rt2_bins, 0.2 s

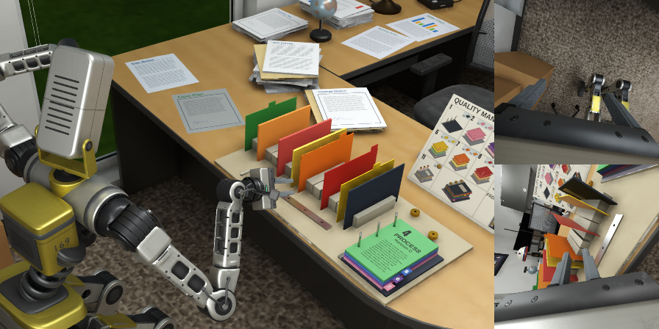R 500 -352 867, 91 -23 -35, -42 -48 -77, 22. L 309 331 919, 0 0 -100, 0 -100 0, 110. Base. Camera -665 -1153 1972, 62 51 -59, 65 -76 2

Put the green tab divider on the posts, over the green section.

0 140 163 129 103 128 132 203 128 128 128 128 128 128 0 128 128 128
